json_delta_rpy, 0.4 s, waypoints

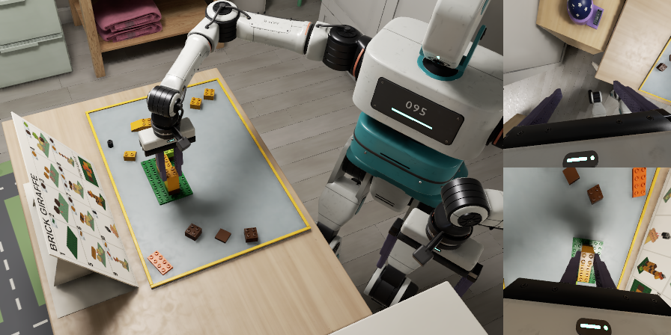R 454 -469 89, -1 0 -100, 88 -48 0, 31. L 475 180 284, 0 0 -100, 0 -100 0, 128. Base. Camera 1082 162 1193, -54 -33 -77, -58 81 6

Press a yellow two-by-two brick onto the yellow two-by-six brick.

{"right": {"position": {"x": -0.1, "y": 0.1, "z": 0.8}, "rotation": {"roll": -0.1, "pitch": -0.1, "yaw": 0.0}, "grip": 0.33}, "left": {"position": {"x": -0.2, "y": 0.0, "z": 0.5}}, "base": {"forward": 0.0, "left": 0.1, "turn_left": 0.0}}
